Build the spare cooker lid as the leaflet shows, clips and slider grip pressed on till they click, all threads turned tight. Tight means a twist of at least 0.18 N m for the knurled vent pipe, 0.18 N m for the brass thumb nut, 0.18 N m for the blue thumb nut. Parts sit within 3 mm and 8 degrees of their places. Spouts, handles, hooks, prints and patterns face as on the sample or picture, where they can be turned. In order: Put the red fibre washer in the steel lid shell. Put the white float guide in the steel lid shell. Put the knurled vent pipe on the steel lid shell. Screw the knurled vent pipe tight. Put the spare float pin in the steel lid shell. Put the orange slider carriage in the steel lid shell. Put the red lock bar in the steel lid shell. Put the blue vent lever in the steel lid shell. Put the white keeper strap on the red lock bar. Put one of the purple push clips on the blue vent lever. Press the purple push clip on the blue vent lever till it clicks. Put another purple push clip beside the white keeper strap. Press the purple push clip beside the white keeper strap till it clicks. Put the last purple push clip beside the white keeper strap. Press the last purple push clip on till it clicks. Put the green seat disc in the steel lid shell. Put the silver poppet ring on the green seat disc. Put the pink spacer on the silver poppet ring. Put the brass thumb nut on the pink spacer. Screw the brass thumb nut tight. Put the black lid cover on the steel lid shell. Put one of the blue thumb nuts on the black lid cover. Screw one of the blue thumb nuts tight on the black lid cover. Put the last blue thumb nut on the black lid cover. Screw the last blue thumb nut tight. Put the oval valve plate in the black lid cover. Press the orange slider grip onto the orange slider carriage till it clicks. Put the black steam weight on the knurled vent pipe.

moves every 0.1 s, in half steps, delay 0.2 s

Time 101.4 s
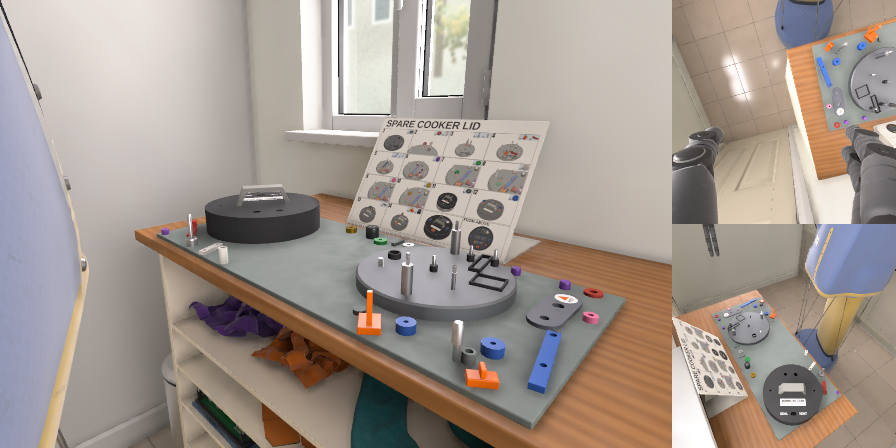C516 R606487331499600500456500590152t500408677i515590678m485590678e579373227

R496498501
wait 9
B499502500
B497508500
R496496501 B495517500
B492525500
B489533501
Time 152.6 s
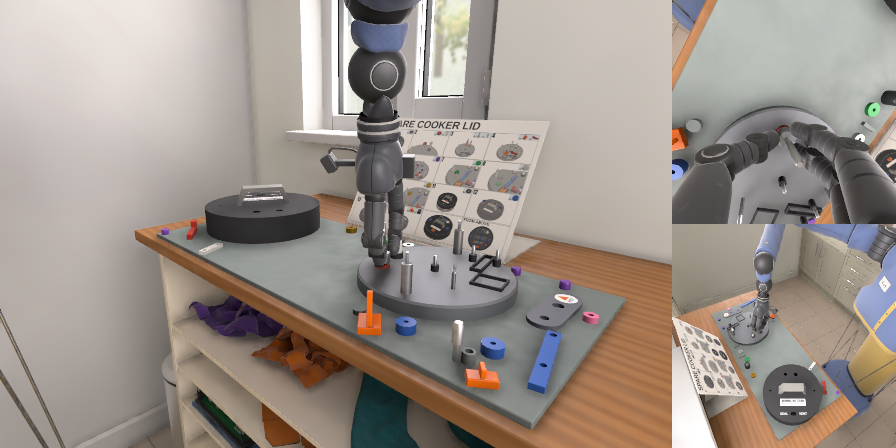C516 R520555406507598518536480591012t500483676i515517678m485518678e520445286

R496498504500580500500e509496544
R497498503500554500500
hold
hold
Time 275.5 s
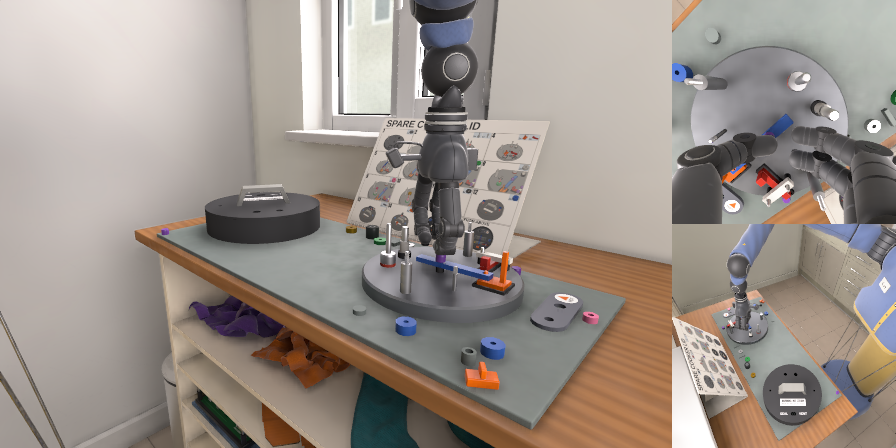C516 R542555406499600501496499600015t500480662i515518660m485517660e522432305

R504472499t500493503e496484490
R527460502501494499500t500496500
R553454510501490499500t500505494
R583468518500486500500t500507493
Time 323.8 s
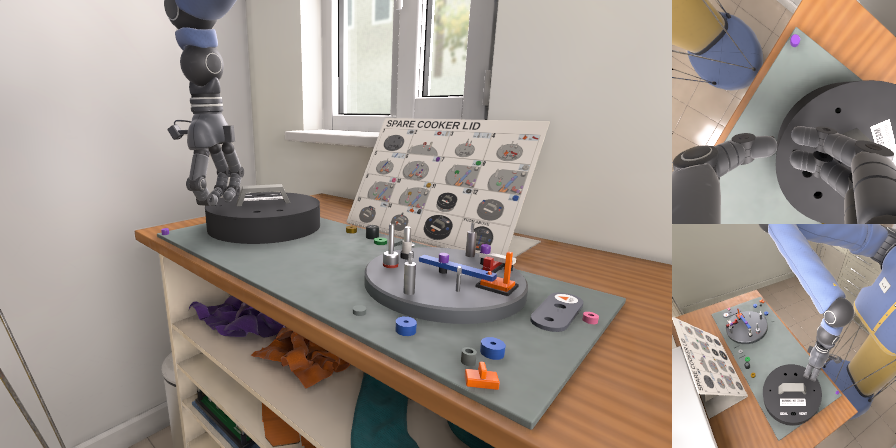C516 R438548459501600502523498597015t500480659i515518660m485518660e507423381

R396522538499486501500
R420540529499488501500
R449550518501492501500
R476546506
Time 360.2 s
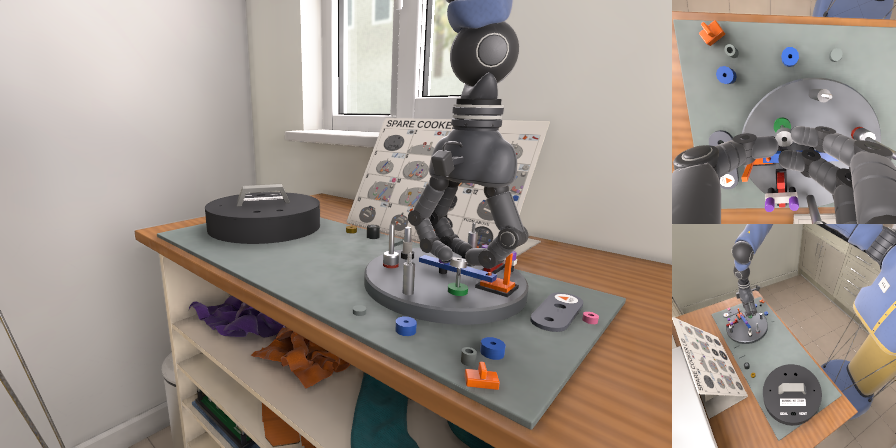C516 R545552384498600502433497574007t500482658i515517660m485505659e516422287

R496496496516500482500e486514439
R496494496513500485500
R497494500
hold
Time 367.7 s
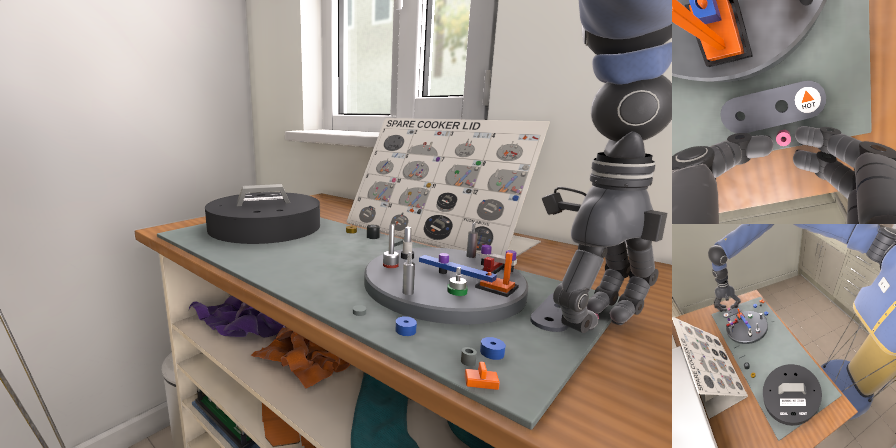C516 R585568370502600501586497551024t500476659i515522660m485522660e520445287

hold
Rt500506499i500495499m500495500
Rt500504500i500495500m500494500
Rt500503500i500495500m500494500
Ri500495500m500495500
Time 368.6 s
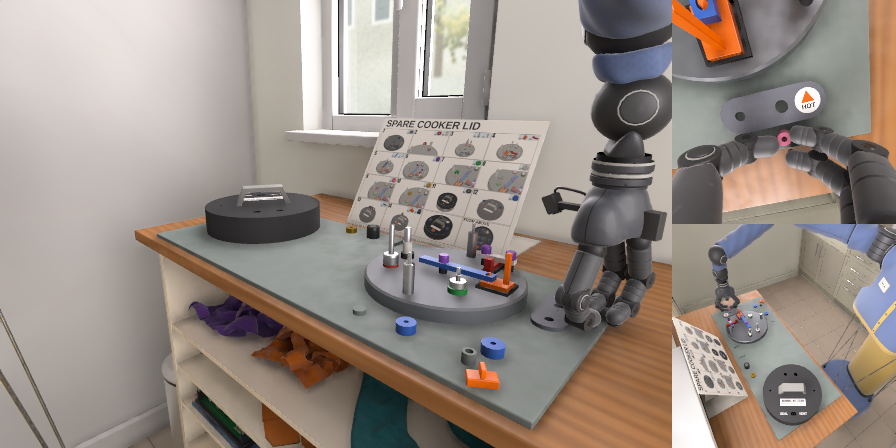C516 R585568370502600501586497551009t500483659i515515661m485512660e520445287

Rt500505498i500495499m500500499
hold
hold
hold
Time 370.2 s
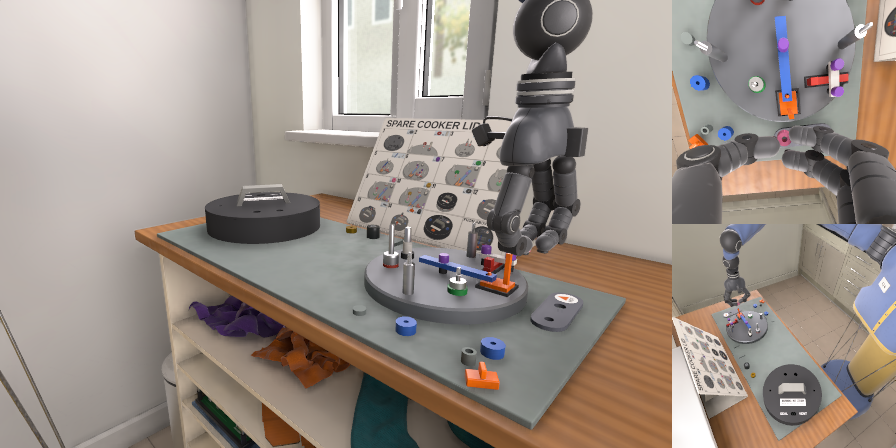C516 R561545377503600501578497562006t500484659i515515661m485509659e516429281

R457526513
R481528507
R493522501
R496510501
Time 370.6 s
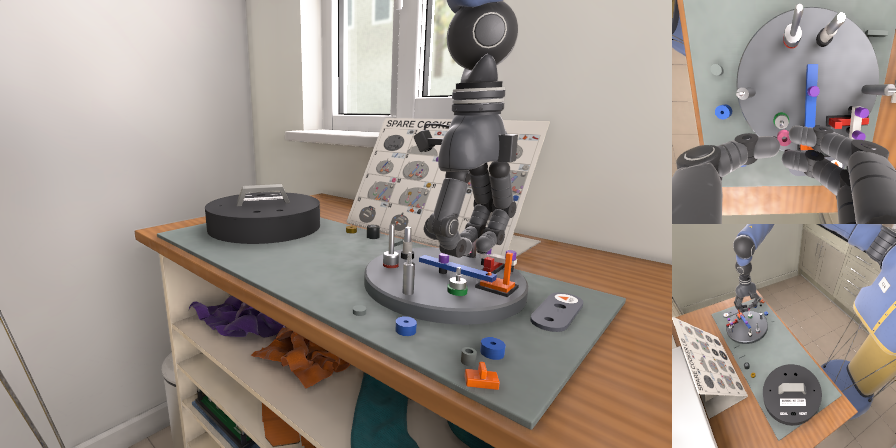C516 R546549381503600502574497568006t500484659i515515661m485509659e516430281

R496502501
R496500501
hold
hold
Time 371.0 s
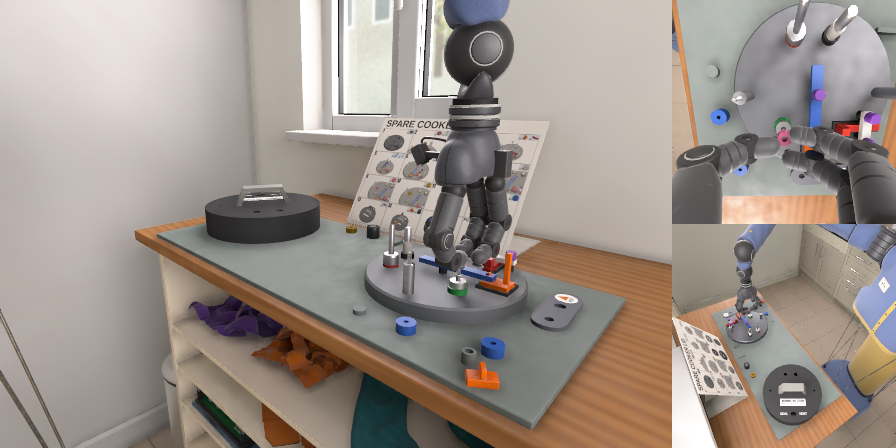C516 R545552381502600502574497568006t500484659i515515661m485509659e516432281

hold
R497498500
R496500501
R496502501
R497502500
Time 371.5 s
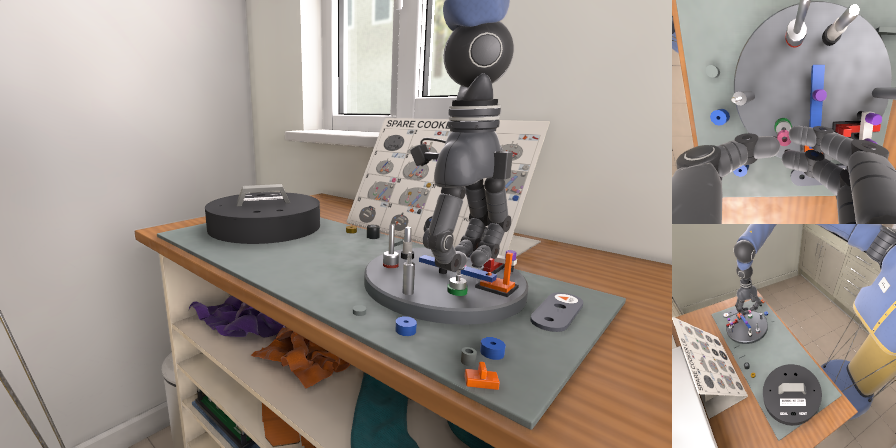C516 R545553381502600502574497568006t500484659i515515661m485509659e516432281

R499502499
hold
R499502501
R497504503t500502500i500494497
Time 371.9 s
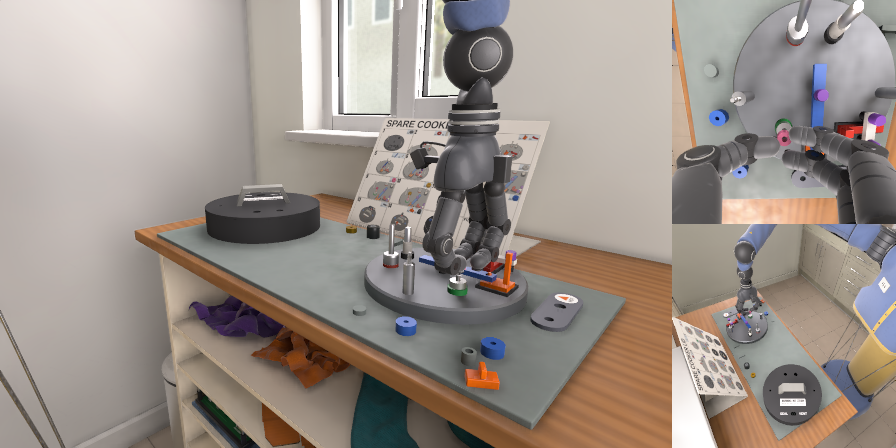C516 R545554381502600502574497568006t500484659i515515661m485509659e517433281

R496506501
R497506500
R497506500
R497508500
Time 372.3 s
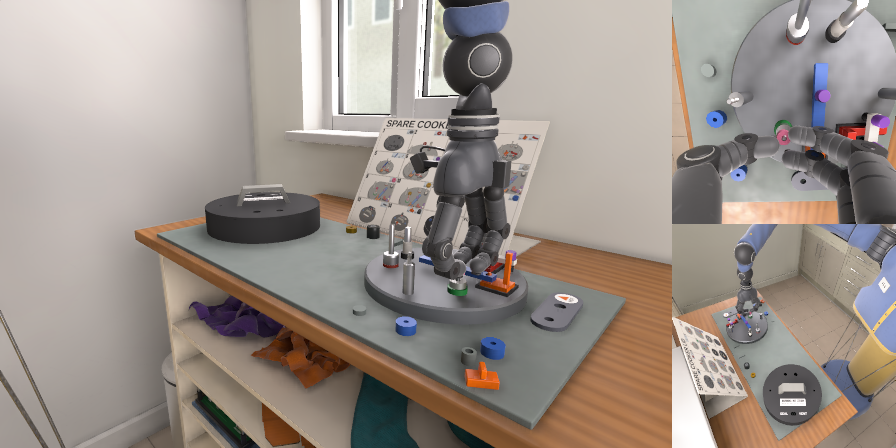C516 R545556381502600502574497568006t500483660i515514660m485509659e517434281

R497510500
R497508500
R497504500
R497496500
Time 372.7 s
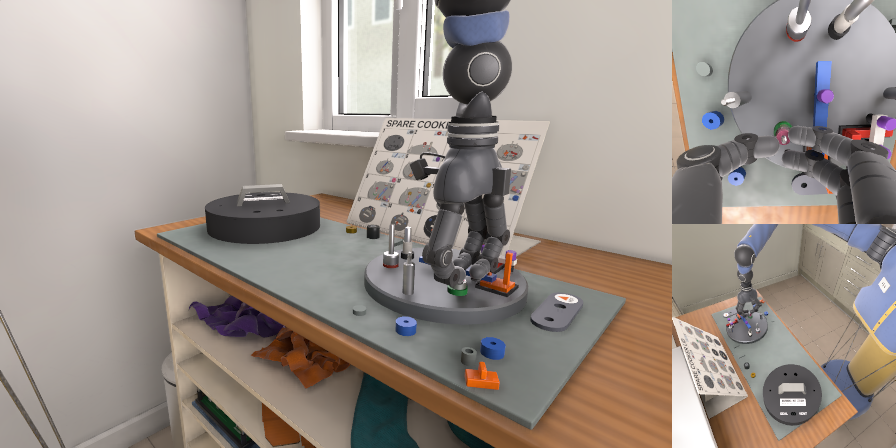C516 R545558381502600502574497568006t500483660i515514660m485509659e517435281

hold
hold
R496498501
hold
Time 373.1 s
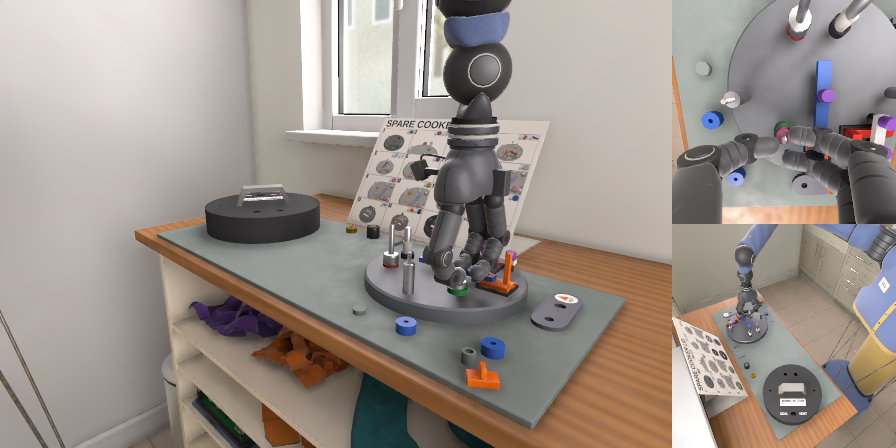C516 R545558381502600502574497567006t500483660i515514660m485509659e517435281

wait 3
R499502501t500503498i500496498
hold
hold
R497500500
Rt500501499i500498499
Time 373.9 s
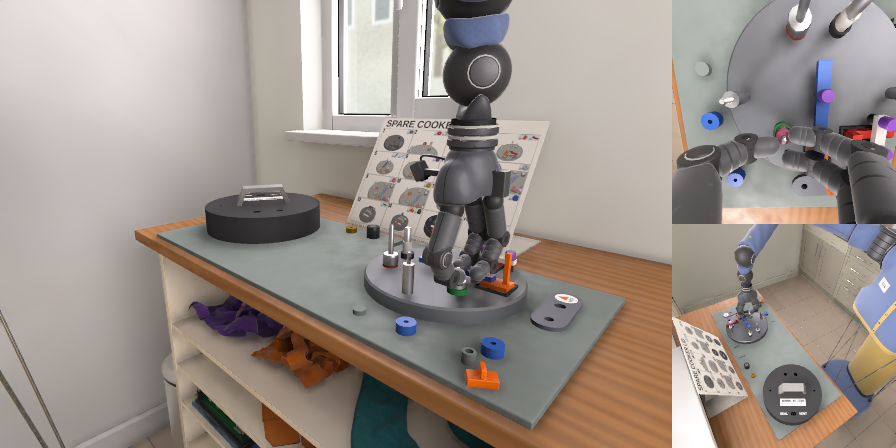C516 R545558381502600502574497568006t500483659i515514660m485509659e517436282

Rt500499500i500499500
Rt500498500i500502500m500502500
Rt500497500i500503500m500504500
Rt500496500i500505500m500505500
Rt500492500i500510500m500512500
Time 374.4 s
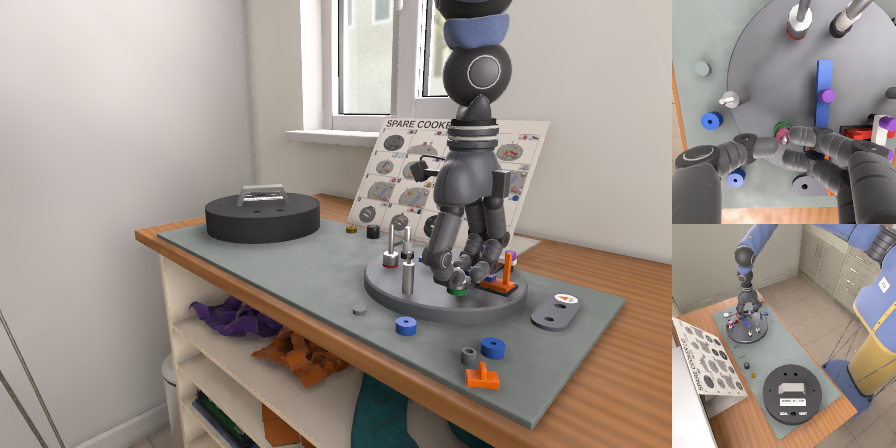C516 R545558381502600502574497568008t500482659i515515660m485509659e517436281

Ri500508501m500512501
Rt500496500
Ri500502500m500505501
hold
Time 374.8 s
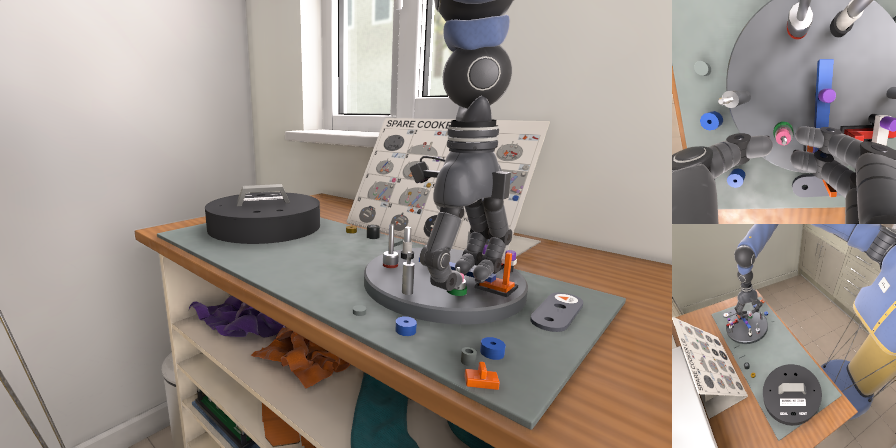C516 R545559381502600502574497568025t500474659i515523660m485521659e517436281

hold
Rm500501500
R497496503
R496494501
R496482501
R496466504
R491456520500480500500
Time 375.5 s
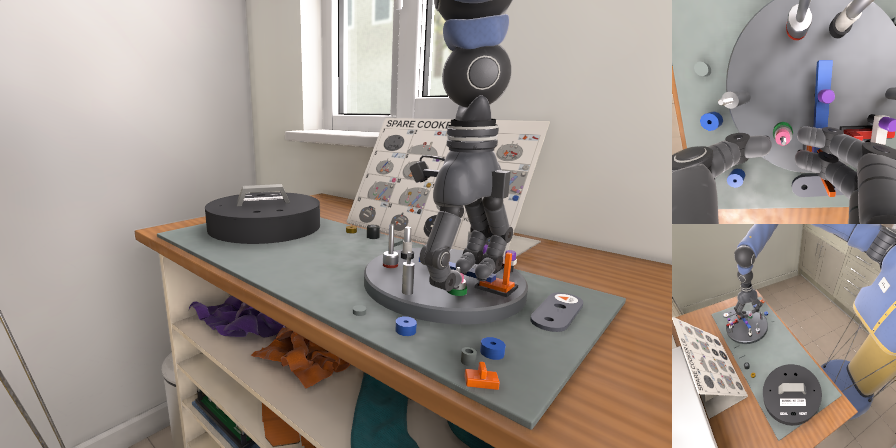C516 R545558381502600502574497568028t500474659i515524660m485524660e517436282

R482454539500448500500e502472528
R473464564500420500500e507468554
R465478583500402500500e511470572
R464488592499394499500e513476587
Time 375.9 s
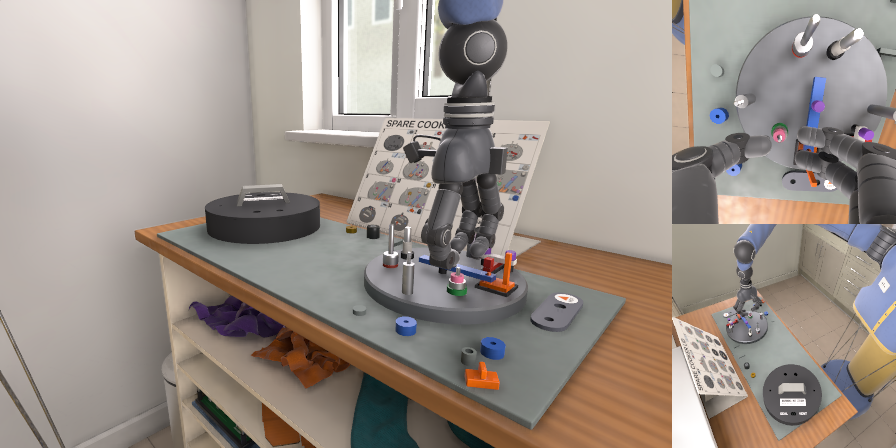C516 R544551385502600502560497580028t500474659i515524660m485524660e517431284

R462492594499390499500e512480591
R461496595500388500500e507478595
R461496592500390500500e503478596
R459494594500390500500e499476600
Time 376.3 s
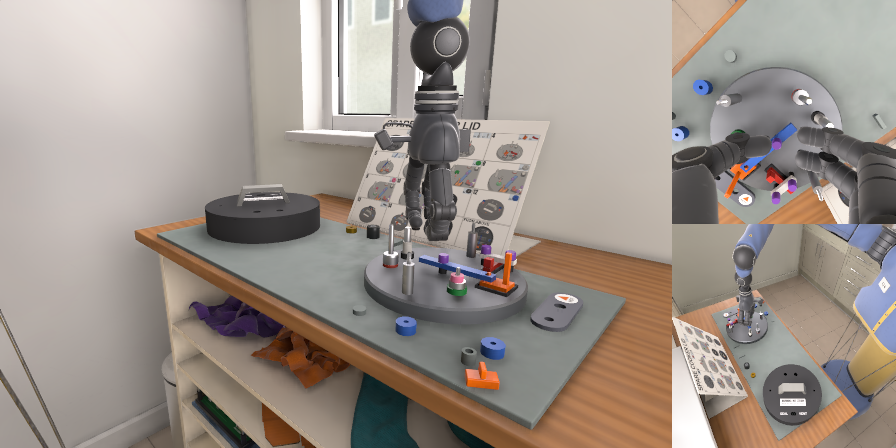C516 R536548404500600502487498599028t500474659i515524660m485524660e519424302

R459496594500390500500e494476602
R462494597500390500500e490476603
R462496594500390500500e484476606
R461496592500390500500e479474606
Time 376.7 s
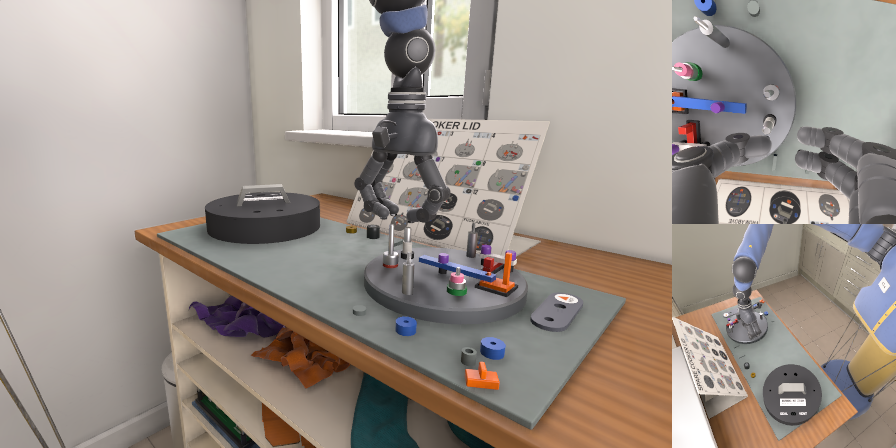C516 R528547425498600501418498557028t500474659i515524660m485524660e519418324

R459496594500390500500e473474608
R461494595501390499500e467472608
R461496595501390499500e460472609
R461504589500390500500e456480608
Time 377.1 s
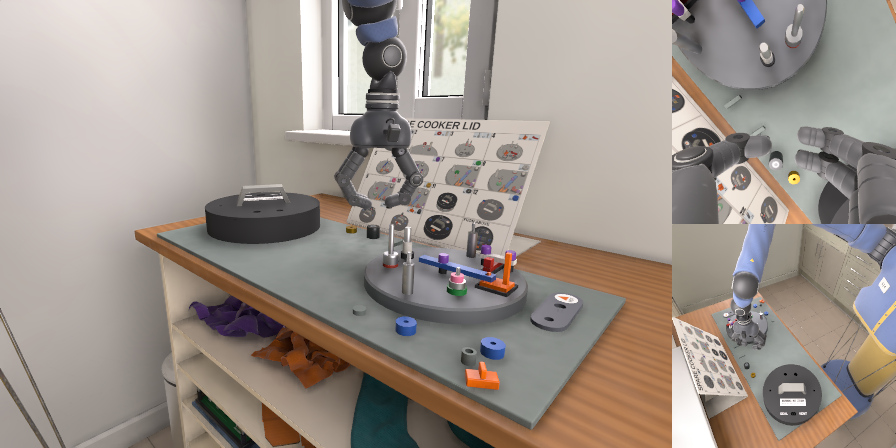C516 R521547445497600499402497478028t500474659i515524660m485524660e514411349

R462516588500392500500e456490605
R470532570503408500500e474518583
R479548548501434499500e497546549
R488554522501464499500
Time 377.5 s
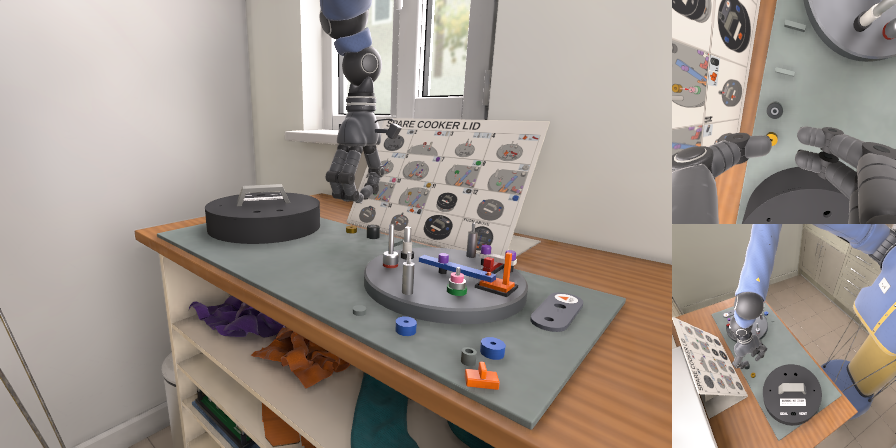C516 R513549465498600497450496413028t500474659i515524660m485524660e505406373

R496548507501486499500
R497532500
hold
hold
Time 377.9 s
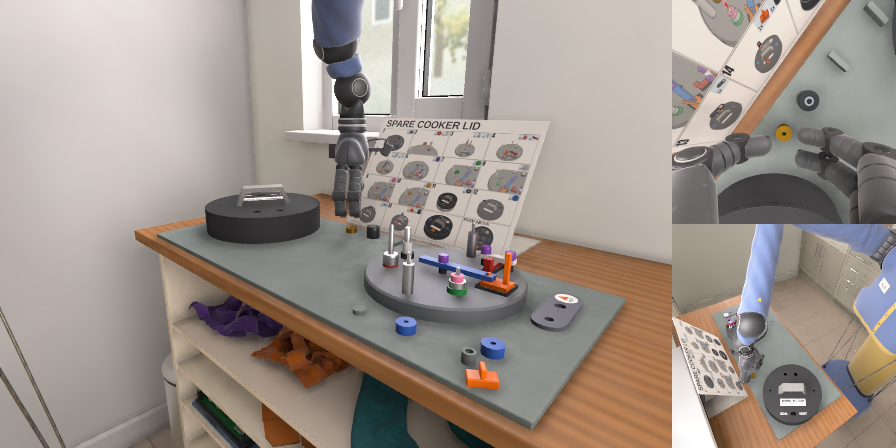C516 R511560472500600497481497402028t500474659i515524660m485524660e504414381

R496496501
hold
R499508501
R499522501501502501500e511534503
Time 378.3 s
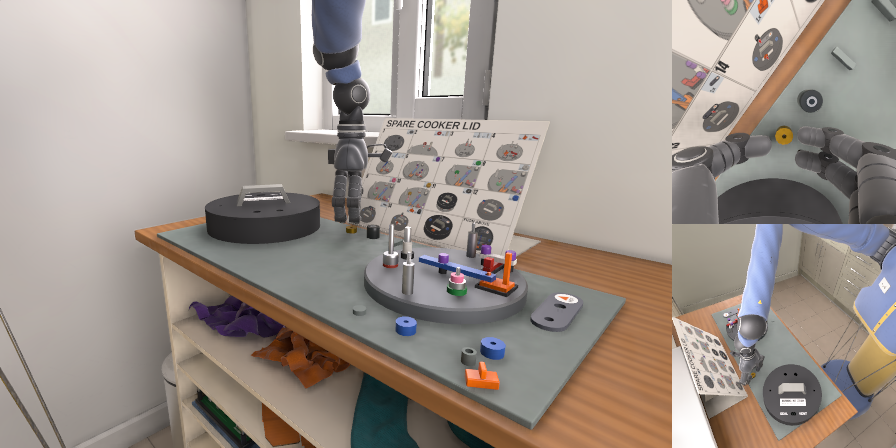C516 R510562472500600497481497402028t500474659i515524660m485524660e505415381

R497528503e517546498
R499524501500500500500e516546499
R499514499e510532499
Re506518500
